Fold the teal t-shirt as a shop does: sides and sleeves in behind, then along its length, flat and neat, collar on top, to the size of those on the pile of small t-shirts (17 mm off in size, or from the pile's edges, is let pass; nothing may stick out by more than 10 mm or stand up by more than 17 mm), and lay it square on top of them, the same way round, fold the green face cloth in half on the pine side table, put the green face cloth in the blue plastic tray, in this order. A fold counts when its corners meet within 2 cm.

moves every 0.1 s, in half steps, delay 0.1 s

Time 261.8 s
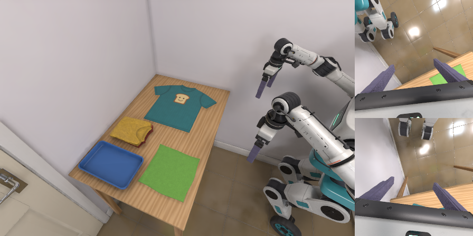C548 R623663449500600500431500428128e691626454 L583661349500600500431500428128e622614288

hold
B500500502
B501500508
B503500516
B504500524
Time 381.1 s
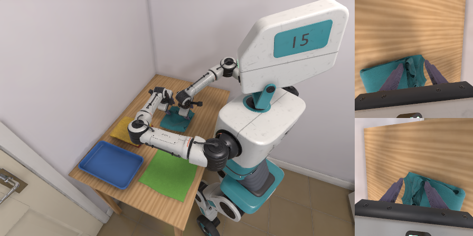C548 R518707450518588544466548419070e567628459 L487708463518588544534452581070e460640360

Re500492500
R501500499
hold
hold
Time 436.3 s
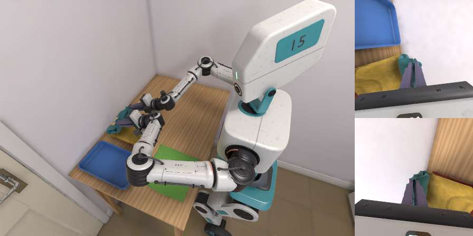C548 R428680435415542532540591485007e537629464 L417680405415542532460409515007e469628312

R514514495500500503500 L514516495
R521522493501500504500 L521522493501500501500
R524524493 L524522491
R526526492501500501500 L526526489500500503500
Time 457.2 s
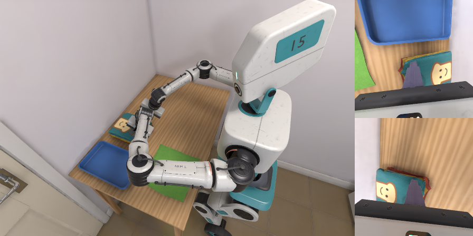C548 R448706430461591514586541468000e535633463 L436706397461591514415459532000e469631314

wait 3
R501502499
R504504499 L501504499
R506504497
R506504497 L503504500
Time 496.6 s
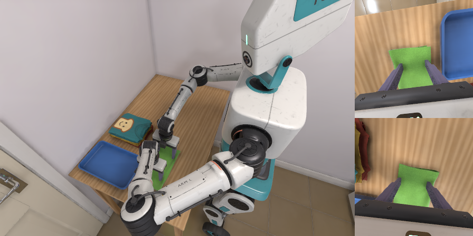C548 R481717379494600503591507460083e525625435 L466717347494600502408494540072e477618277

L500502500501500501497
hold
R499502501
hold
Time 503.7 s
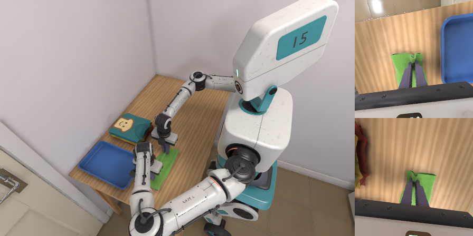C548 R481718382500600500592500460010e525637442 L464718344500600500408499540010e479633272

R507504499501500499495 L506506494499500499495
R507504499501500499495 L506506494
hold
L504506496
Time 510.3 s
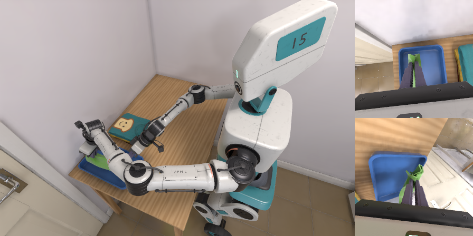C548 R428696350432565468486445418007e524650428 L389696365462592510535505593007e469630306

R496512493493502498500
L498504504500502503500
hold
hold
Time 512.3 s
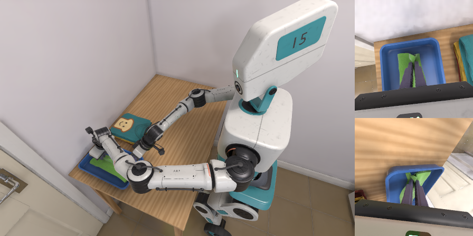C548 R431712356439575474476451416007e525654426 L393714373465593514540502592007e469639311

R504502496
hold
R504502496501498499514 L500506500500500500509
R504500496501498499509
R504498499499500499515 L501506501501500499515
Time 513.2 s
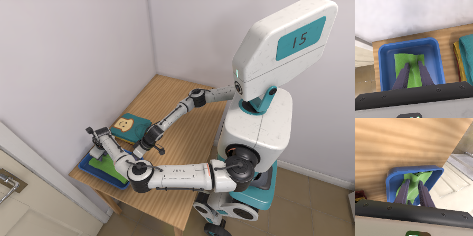C548 R432712356440576474476451416029e525654427 L393715373465593514540502592029e469640311

R501498504 L501500504
R501498504500500500506 L501500504500500500506
R501496504 L503500506
R503496503500500500504 L501500504500500500505e501492501
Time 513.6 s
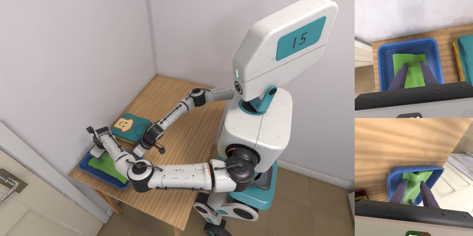C548 R432712357440576474476451416042e525654428 L393715374465593514540502592041e469640312

R503496503 L501500504
L503500503
R500498503
L500500500
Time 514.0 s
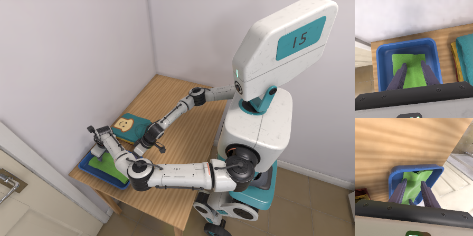C548 R432711358440576474476451416046e525654429 L394714375465593514540502592046e469639312

R500500500
hold
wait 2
R500492500500500500505 L501492499500500500505
R503484500 L501484499500500500504
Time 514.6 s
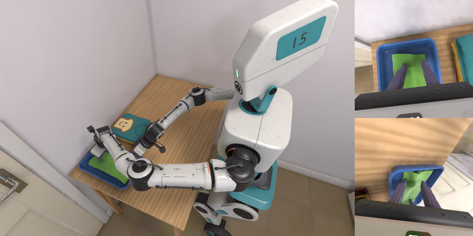C548 R432711358440576474476451416046e525654429 L394714375465593514540502592046e469639313

R504476502 L501478499
R503474503500500500508 L501474499500500500507
R504470504 L499470493
R506468503500500500503e497480511 L496470484500500500506
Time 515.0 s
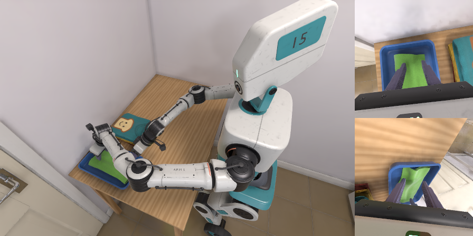C548 R433706358440576474476451416054e525652431 L394709374465593514540502592050e468636311

R507464504e497474514 L493468476
R508462506500498500503 L491466470501500499504
R507464507 L491470470
R506472506 L491476476
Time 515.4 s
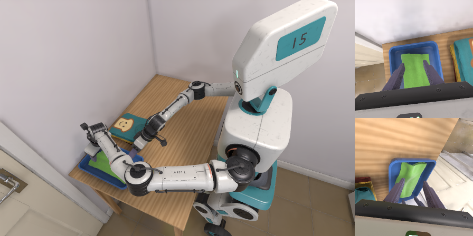C548 R435698359440575473476451416060e524647434 L392702369465593514540501592060e468634307

R504484502 L495486486
hold
L500500500
hold
L500502500500500500495
L497506497503498497500
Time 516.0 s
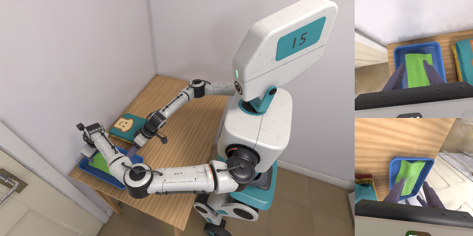C548 R435695360440575473476451416060e524645435 L391699366465593514540501592060e469632305

L493514493507496496490
L489518488509496495500
L486522486507496493495
L488524487507496493500
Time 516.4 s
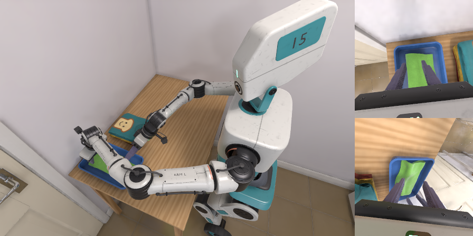C548 R435695360440575473476451416060e524645435 L390702365468593517538496592050e469634304

L488524487509496495495
L490524490509494495500
L493524493507494496500
L494524497
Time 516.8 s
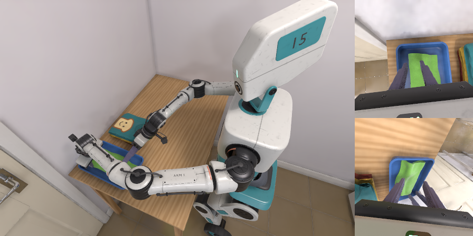C548 R435695360440575473476451416060e524645435 L388707362472593522534488593040e469638305

L496522498501500499500
L499520501
L499522501
L499518501
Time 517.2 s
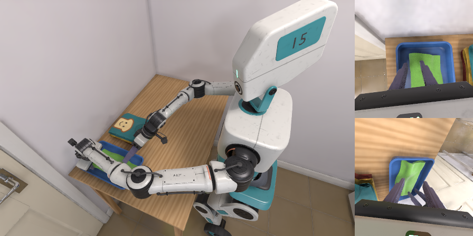C548 R435695360440575473476451416060e524645435 L387712362473593523533486593040e469641307

L499514499
L499508499
hold
hold
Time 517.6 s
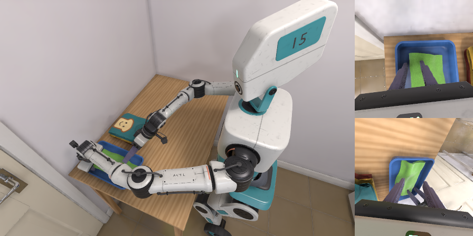C548 R435695360440575473476451416060e524645435 L386715362473593523533486593040e469643308

hold
L500502500
L500506500500500500494
L501506501
L501502504500500500488
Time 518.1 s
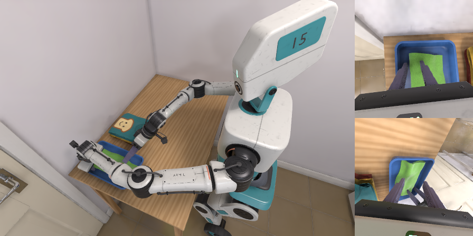C548 R435695360440575473476451416060e524645435 L386716362473593523533486593040e469643308

L501500504
L501500504500500500493e500492500
L503502506
L501502504500500500494
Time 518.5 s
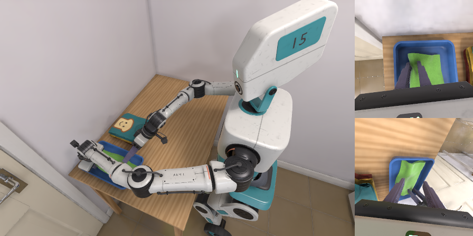C548 R435695360440575473476451416060e524645435 L387716363473593524533486593022e469642308

L501502504
L501502504499500501494
L503502506
L501504504499500499497
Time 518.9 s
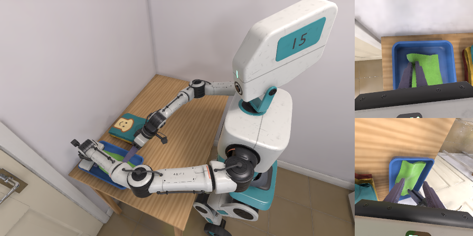C548 R435695360440575473476451416060e524645435 L387715364472593524533486593011e469642308

L503504506
L503506506
L503504506
L503504506
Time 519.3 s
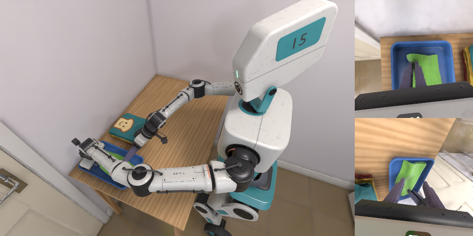C548 R435695360440575473476451416060e524645435 L387715365472593523533486593008e469642309

hold
hold
hold
L503498503
L504490504497500500500
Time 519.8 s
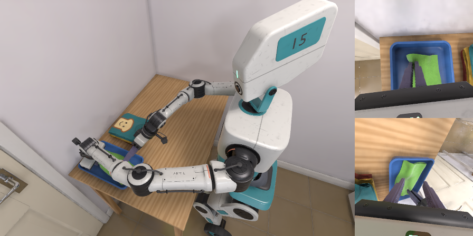C548 R435695360440575473476451416060e524645435 L388715365472593523533487593008e469642309

L507482504496502501500
L508474506497502503500
L507472504497500503500
L506470506496500501500
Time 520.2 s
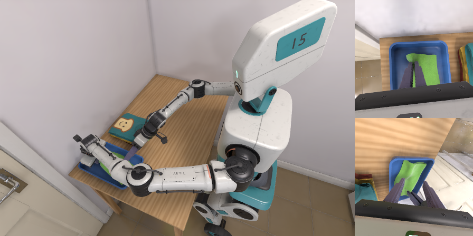C548 R435695360440575473476451416060e524645435 L389712366472593522534489593007e469639308

L508472506496502501500
L510472507496502501500
L508474506
L511474512496502501500
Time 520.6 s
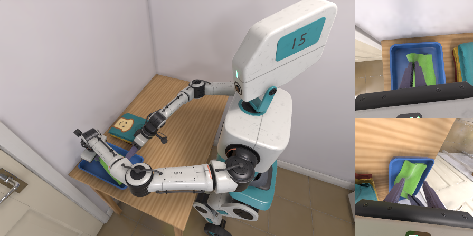C548 R435695360440575473476451416060e524645435 L391705367470594519535492593007e468636307

L514474512
L515474513497502503500
L515474513497502503500
L515474513496502501500e503478500
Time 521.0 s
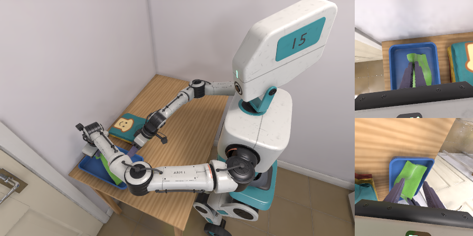C548 R435695360440575473476451416060e524645435 L394700370469594517536495593007e468633307

L515476513496502501500
L515478513497502503500
L512484510497502503500
L508486506496502501500
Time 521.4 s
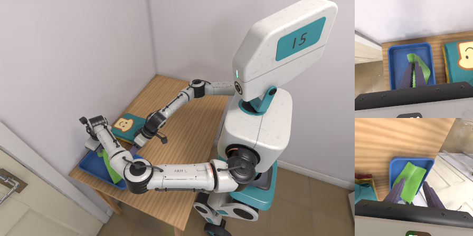C548 R435695360440575473476451416060e524645435 L397695373468593515538498593007e469629307

L506492506
hold
L500500500
hold
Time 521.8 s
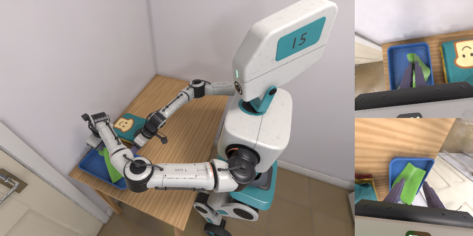C548 R435695360440575473476451416060e524645435 L398693374467594513538500592007e469628307

hold
L498494507
L498490516501500501500
L498488521503500500500
L497490523
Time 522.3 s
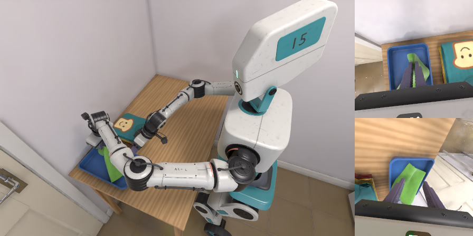C548 R435695360440575473476451416060e524645435 L398692376467593514538500592007e469627309

L498494524501500499500
L499500523503500500500
L499504523503500500500
L498504524504500499500
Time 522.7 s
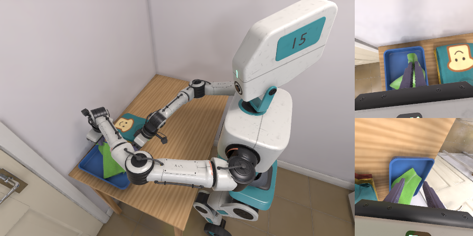C548 R435695360440575473476451416060e524645435 L398690381468593516538498592007e469627313

L499504523
L500502517
L498500510501500499500
hold
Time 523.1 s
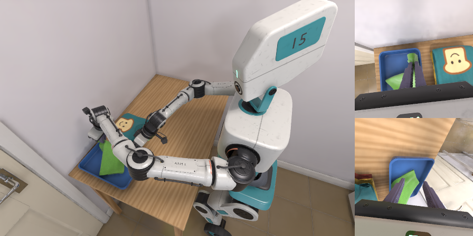C548 R435695360440575473476451416060e524645435 L397691385468593517538496592007e469629317

hold
hold
hold
hold
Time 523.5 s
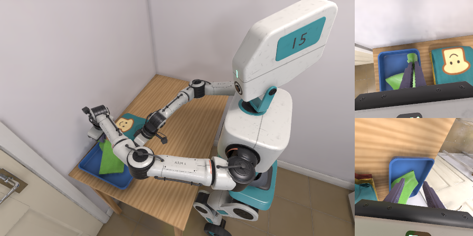C548 R435695360440575473476451416060e524645435 L397691386469593518538495592007e469629318

hold
hold
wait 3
R511498503503500503507 L503492494500498500500
R522496506504498507513 L505484487
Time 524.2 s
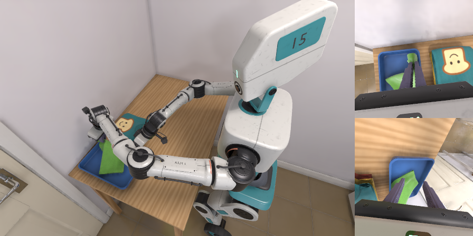C548 R435695360440575473476451416060e524645435 L397691386469593518538495592007e469629318

R532494511505496509500 L506476483500498500500
R539494512505496509519 L509472480500498500500
R546492514504496507500 L509468478500498500500
R551492515504496507506 L510466476500498500500e502476473
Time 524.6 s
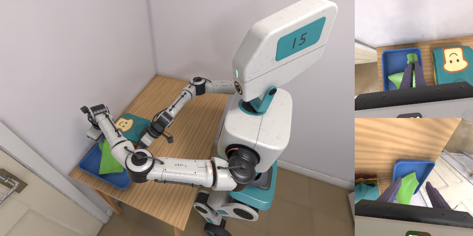C548 R442693362436573474481453414079e526646442 L399686382468593517537495593007e469626313

R553492515505496509500e513494537 L510466476
R556492515505498509507e513492534 L512466475499498499500
R556490515504498507500 L516466476499496499500
R558492517504496507506 L519464474
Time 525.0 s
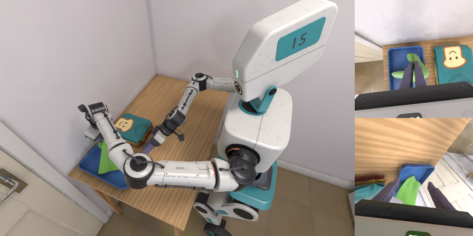C548 R454692365432569475486455412092e529645451 L401679377468593517535495593007e469622307

R555492517504496507500 L522462474500496500500
R551492515504496507506 L525460471500494500500
R546492514505496509500 L528462471497496500500
R542494512505498509506e510496516 L529464472497496500500
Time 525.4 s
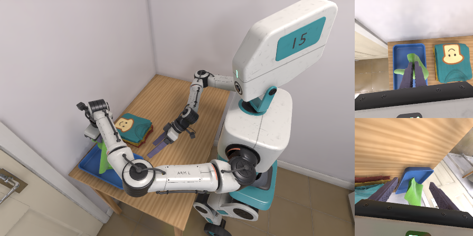C548 R466690369429566475492457410104e533646458 L406670371467593515532496595007e471618300

R535496508504498507500 L530470477499496499500
R527496508506496506500 L530476479499496499500
R515498505 L531482484501496499500
R504498502501500501500 L534488487501496499500
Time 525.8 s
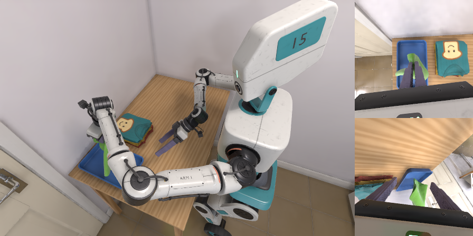C548 R474688371426562476496460408110e536645462 L412664365466593513529497596007e473615293

L534490487501496499500
L534490489e510490476
L536490488500496497500
L534492487
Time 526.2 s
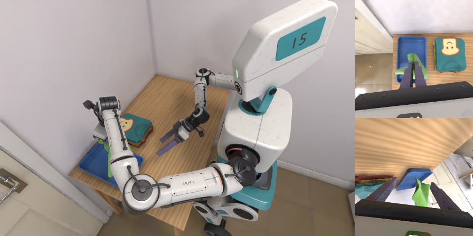C548 R475688371425562476497460408110e536645462 L420661363466593514527495596007e475614287

L531494489501496499500
L528494492501496499500
L524494493501496499500
L519496493
